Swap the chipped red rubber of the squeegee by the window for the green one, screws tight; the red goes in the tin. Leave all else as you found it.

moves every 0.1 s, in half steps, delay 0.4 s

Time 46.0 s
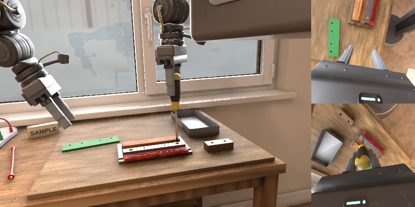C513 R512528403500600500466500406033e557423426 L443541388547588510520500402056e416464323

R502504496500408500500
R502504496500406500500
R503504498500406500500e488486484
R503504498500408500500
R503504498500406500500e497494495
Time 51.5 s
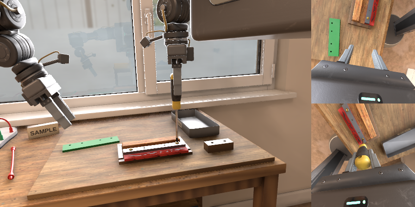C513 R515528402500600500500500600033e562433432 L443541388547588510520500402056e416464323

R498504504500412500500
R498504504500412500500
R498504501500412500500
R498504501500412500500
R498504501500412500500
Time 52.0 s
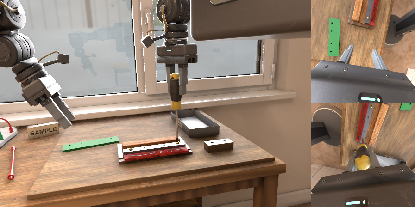C513 R514528403500600500431500572033e561430431 L443541388547588510520500402056e416464323

R496504500500412500500
R497504499500412500500
R497504499500414500500
R497504499500412500500e488486486
R497504499500414500500
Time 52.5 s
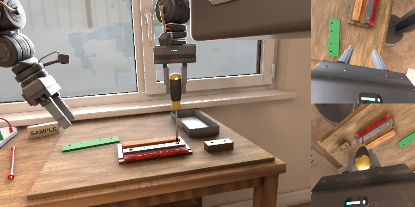C513 R514528404500600500400500503033e560427430 L443541388547588510520500402056e416464323

R498504497500412500500
R498504497500412500500
R498504497500412500500
R501504497500412500500e490484487
R501504497500412500500
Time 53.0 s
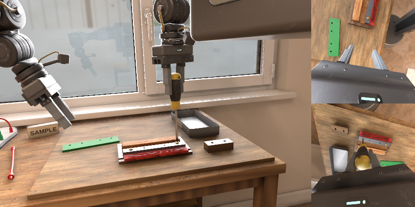C513 R513528403500600500425500433033e559424427 L443541388547588510520500402056e416464323

R501504497500414500500
R501504497500414500500
R502504496500412500500e488486484
R502504496500412500500
R502504496500412500500
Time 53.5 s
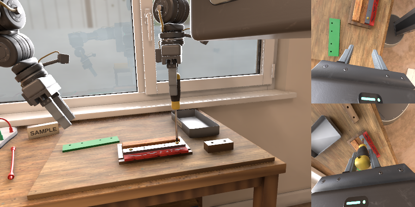C513 R512527403500600500486500401033e557420424 L443541388547588510520500402056e416464323

R503504498500412500500
R503504498500412500500e498506501
R503504498500412500500
R504504500500412500500
R504504500500414500500
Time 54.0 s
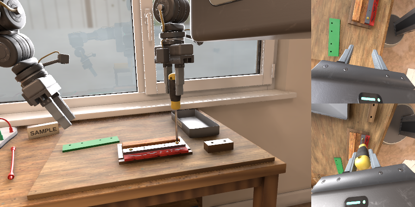C513 R512527402500600500564500423033e555416421 L443541388547588510520500402056e416464323

R504504500500418500500e499500498
R503504501500446500500
R501504502500478500500
hold
hold
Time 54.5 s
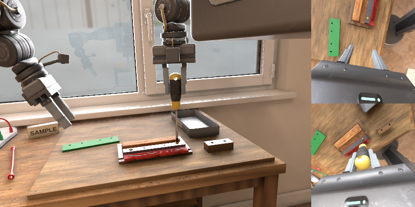C513 R513527401500600500599500489033e554415420 L443541388547588510520500402056e416464323

R500496500500504500500
R500488500500512500500
R498488501500540500500
R498494501500568500500
R498500501500582500500
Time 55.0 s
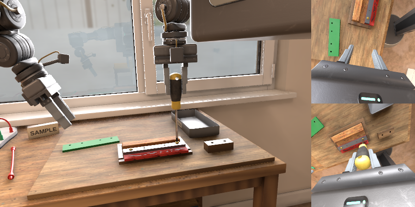C513 R514527401500600500600500505033e555415421 L443541388547588510520500402056e416464323

R497500502500582500500
R497500502500584500500
R497498502500584500500e501510506
R498498504500586500500
R498498501500584500500
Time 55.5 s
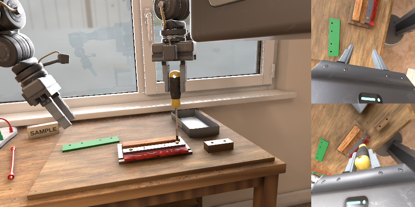C513 R513526401500600500590500457033e556416422 L443541388547588510520500402056e416464323

R499500503500584500500
R500500504502584499500
R500500504502584499500e504512507
R501500502500584500500
R501500502500584500500
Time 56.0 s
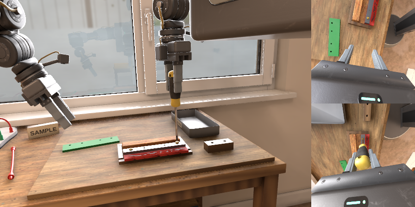C513 R512526402500600500536500407033e557420425 L443541388547588510520500402056e416464323

R502500503500584500500
R502500503500584500500e504512507
R502500503500586500500
R502498503501586502500
R504498502500584500500
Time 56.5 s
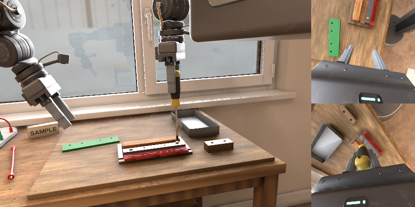C513 R512526403500600500462500408033e559424427 L443541388547588510520500402056e416464323

R505500502500584500500e506508506
R504500500500584500500
R504500500500584500500
R504500500500584500500
R504500500500584500500
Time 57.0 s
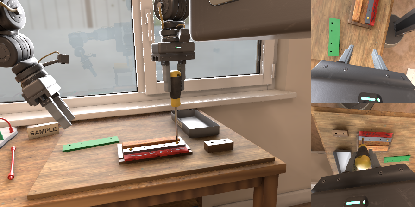C513 R513526404500600500408500460033e561428430 L443541388547588510520500402056e416464323

R503498498499586498500
R503498498499586498500e502508503
R504500495500584500500
R504500495500584500500e497488495
R502500496500584500500
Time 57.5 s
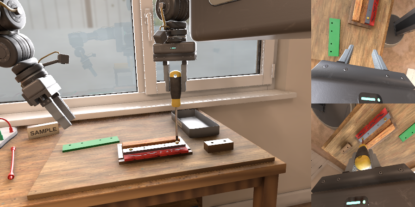C513 R514526404500600500406500534033e562431432 L443541388547588510520500402056e416464323

R501500497500584500500
R502502496500584500500e502510503
R501502497500586500500
R501502497500580500500e499520503
R501508497500552500500
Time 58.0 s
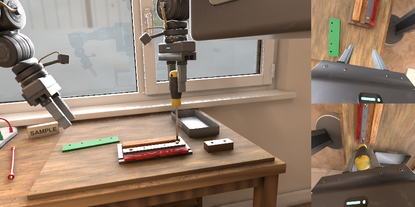C513 R515526403500600500455500590033e562431432 L443541388547588510520500402056e416464323

R502512499500514500500
R501508502500468500500
R500506504500434500500
R500506504500416500500
R500504504500414500500
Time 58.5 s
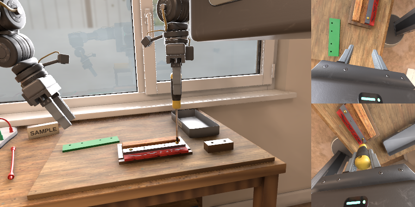C513 R515527402500600500514500599033e562436433 L443541388547588510520500402056e416464323

R499504503502412499500
R498504504502412499500
R498504504500412500500e493486492
R498504504500412500500
R498504501500414500500
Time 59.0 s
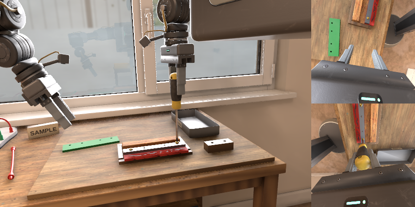C513 R515527403500600500456500590033e563435433 L443541388547588510520500402056e416464323

R498504501502414499500
R498504501500412500500
R498504501500412500500e492484491
R498504501500412500500
R497504499500412500500
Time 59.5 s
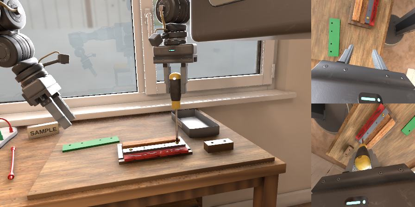C513 R514527404500600500406500534033e562431431 L443541388547588510520500402056e416464323

R497504499502412499500
R497504499502414499500
R497504499500414500500e489484488
R499504498500412500500
R499504498500412500500
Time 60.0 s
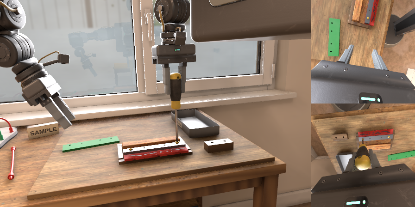C513 R513527404500600500409500458033e560428429 L443541388547588510520500402056e416464323

R501504497500414500500
R501504497500412500500
R501504497500412500500e489484485
R501504497500410500500
R502504496503412501500
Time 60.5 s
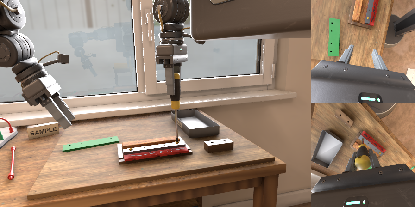C513 R512527403500600499463500407033e558424427 L443541388547588510520500402056e416464323

R502504496503412501500
R501504497500414500500
R502504499500412500500e492484486
R503504498500412500500
R503504498500414500500
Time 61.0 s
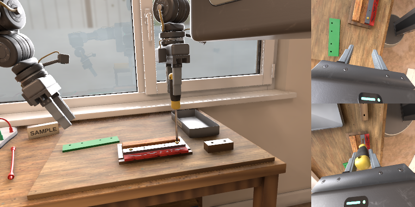C513 R512527402500600500538500408033e556420424 L443541388547588510520500402056e416464323

R504504500500414500500
R504504500500412500500
R504504500500418500500e502502503
R503504501500448500500
R503504501500478500500
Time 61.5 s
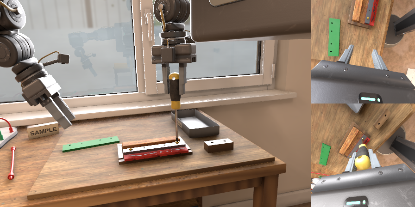C513 R513527401500600500592500460033e555416421 L443541388547588510520500402056e416464323

hold
hold
hold
R500496500500504500500
R500488500500512500500
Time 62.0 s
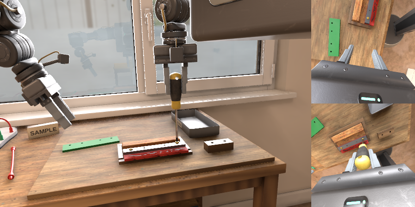C513 R514527401500600500600500505033e555415421 L443541388547588510520500402056e416464323

R498488501500540500500
R498494501500566500500
R497500502500580500500
R497500502500584500500
R497500502500586500500
R497498502500584500500
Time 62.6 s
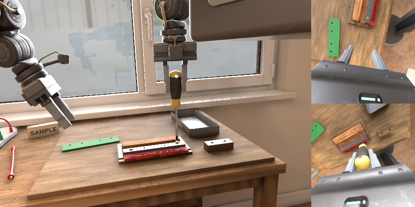C513 R513526401500600500600500492033e556414421 L443541388547588510520500402056e416464323

R498498504500584500500
R499500503500584500500e501512506
R499500503500584500500
R499500503502586499500
R499500503500584500500
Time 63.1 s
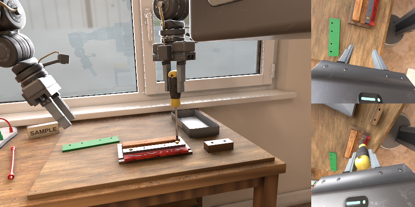C513 R512526402500600500568500427033e557419424 L443541388547588510520500402056e416464323

R502500503500584500500
R503498505500586500500
R502500503500584500500e502510503
R502500503500584500500
R501498502502584499500
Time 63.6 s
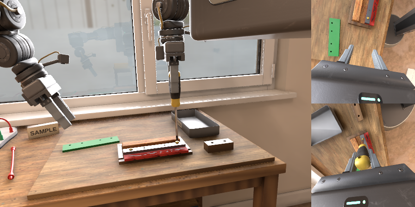C513 R512526403500600500499500400033e558423427 L443541388547588510520500402056e416464323

R503498501500584500500
R504500502500584500500
R504500502500584500500
R505500502500586500500e502512503
R504500500500584500500
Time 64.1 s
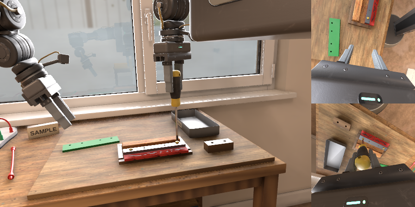C513 R513526404500600500430500429033e560426429 L443541388547588510520500402056e416464323

R504500500500584500500
R504500500500586500500
R504498500500584500500
R505500497500584500500e501506502
R502500496500584500500e497486495
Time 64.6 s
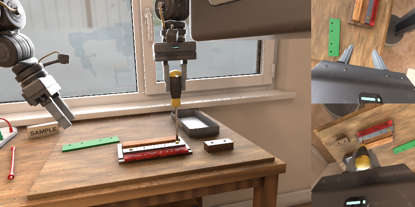C513 R513526404500600500400500496033e561430431 L443541388547588510520500402056e416464323

R502500496500584500500
R502498496500584500500e500500500
R502500496500586500500
R502502496500584500500e497506499
R502502496500584500500e498490497
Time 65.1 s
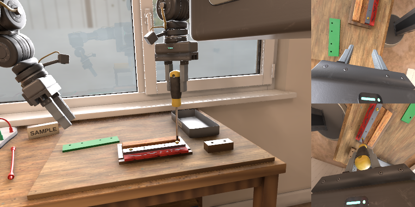C513 R514526404500600500426500567033e562432432 L443541389547588510520500402056e416464323

R500502496500578500500
R500506496500552500500
R499512498500514500500
R501508502500470500500e500496500
R501506506500434500500e498490497
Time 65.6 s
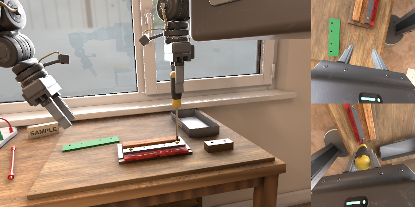C513 R515526403500600500485500599033e562432432 L443541389547588510520500402056e416464323

R501506506500416500500
R500504504500412500500
R500504504502412499500
R498504504502412499500
R498504504502412499500
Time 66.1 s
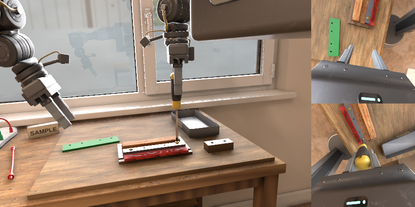C513 R515527403500600500492500600033e562431431 L443541388547588510520500402056e416464323

R498504504500414500500
R498504504500412500500
R498504504500412500500
R497504502500412500500
R498504501502412499500e492484491
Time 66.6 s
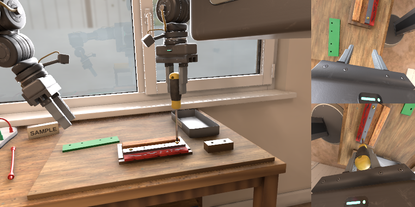C513 R514527403500600500425500566033e561429430 L443541388547588510520500402056e416464323

R497504499503412501500
R497504499503412501500
R497504499500412500500e488486486
R498504501500412500500
R497504499500412500500
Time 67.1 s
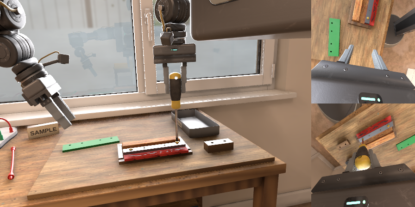C513 R513527404500600499400500496033e560426429 L443541388547588510520500402056e416464323

R499504498500412500500
R499504498500414500500e490484487
R499504498501412502500
R500504496503412501500
R500504496503412501500
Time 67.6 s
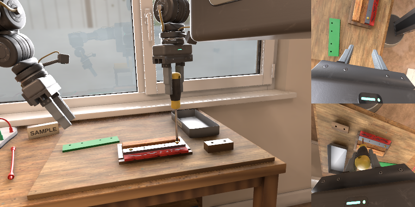C513 R512527403500600499432500427033e558422426 L443541388547588510520500402056e416464323

R501504497500412500500
R502504499500412500500e489488485
R502504499500414500500
R503504498500412500500e497502499
R503504498500412500500
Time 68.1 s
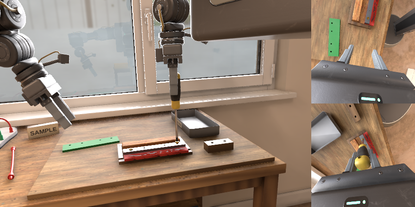C513 R512527402500600500501500400033e556418423 L443541388547588510520500402056e416464323

R503504498500412500500
R503504498500412500500
R503504498500412500500e498498497
R504504500500414500500
R504504500500418500500e506512510
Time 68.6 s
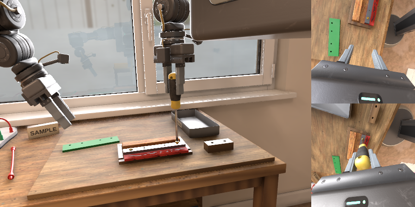C513 R513527402500600500570500429033e555416422 L443541388547588510520500402056e416464323

R503504501500446500500
R503504501500478500500
hold
hold
hold
